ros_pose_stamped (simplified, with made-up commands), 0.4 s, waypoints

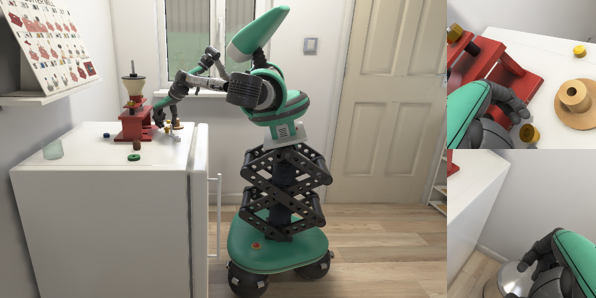R 459 -104 961, -2 15 -99, 98 20 1, 17, tips 15 24 124, 15 70 125, 7 43 74, -10 41 66, -21 39 60. L 474 238 882, 0 0 -100, -97 24 0, 35, tips 15 -22 124, 24 -71 126, 7 -72 125, -10 -40 66, -21 -39 59. Base. Camera 56 1368 1219, 15 -93 -35, -99 -16 2
right_pose: {position: {x: 0.4592, y: -0.1037, z: 0.9607}, orientation: {x: -0.630, y: -0.773, z: -0.050, w: 0.056}}
right_gripper: {position: 0.0172}
right_thumb: {thumb_x: 0.0152, thumb_y: 0.0243, thumb_z: 0.1244}
right_index: {index_x: 0.0151, index_y: 0.0696, index_z: 0.1253}
right_middle: {middle_x: 0.0067, middle_y: 0.0434, middle_z: 0.0743}
right_ring: {ring_x: -0.0098, ring_y: 0.0406, ring_z: 0.0663}
right_little: {little_x: -0.0210, little_y: 0.0390, little_z: 0.0595}
left_pose: {position: {x: 0.4739, y: 0.2384, z: 0.8815}, orientation: {x: 0.618, y: -0.786, z: 0.002, w: 0.002}}
left_gripper: {position: 0.0349}
left_thumb: {thumb_x: 0.0151, thumb_y: -0.0221, thumb_z: 0.1239}
left_index: {index_x: 0.0237, index_y: -0.0714, index_z: 0.1255}
left_middle: {middle_x: 0.0066, middle_y: -0.0725, middle_z: 0.1251}
left_ring: {ring_x: -0.0099, ring_y: -0.0401, ring_z: 0.0661}
left_little: {little_x: -0.0214, little_y: -0.0390, little_z: 0.0590}
base: {forward: 0.0000, left: 0.0000, turn_left: 0.000}

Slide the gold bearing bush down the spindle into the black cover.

right_pose: {position: {x: 0.4591, y: -0.1038, z: 0.9605}, orientation: {x: -0.630, y: -0.773, z: -0.050, w: 0.056}}
right_gripper: {position: 0.0169}
right_thumb: {thumb_x: 0.0154, thumb_y: 0.0245, thumb_z: 0.1244}
right_index: {index_x: 0.0146, index_y: 0.0698, index_z: 0.1254}
right_middle: {middle_x: 0.0066, middle_y: 0.0435, middle_z: 0.0745}
right_ring: {ring_x: -0.0098, ring_y: 0.0407, ring_z: 0.0663}
right_little: {little_x: -0.0208, little_y: 0.0389, little_z: 0.0595}
left_pose: {position: {x: 0.4741, y: 0.2383, z: 0.8770}, orientation: {x: 0.618, y: -0.786, z: 0.002, w: 0.001}}
left_gripper: {position: 0.0352}
left_thumb: {thumb_x: 0.0151, thumb_y: -0.0216, thumb_z: 0.1238}
left_index: {index_x: 0.0237, index_y: -0.0719, index_z: 0.1253}
left_middle: {middle_x: 0.0066, middle_y: -0.0715, middle_z: 0.1251}
left_ring: {ring_x: -0.0099, ring_y: -0.0397, ring_z: 0.0665}
left_little: {little_x: -0.0214, little_y: -0.0390, little_z: 0.0600}
base: {forward: -0.0001, left: 0.0001, turn_left: 0.000}
